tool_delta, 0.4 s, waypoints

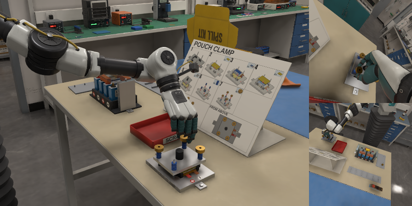R 82 438 773, 0 100 0, 47 0 -88, 11, tips 10 29 124, 18 64 125, 7 45 69, -10 41 63, -22 40 56. Base. Camera 514, 0 40 92, 100 1 0

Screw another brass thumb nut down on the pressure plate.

R500500500501500500506t504496500i497505500m500500499r500500499l500500500 B500501500
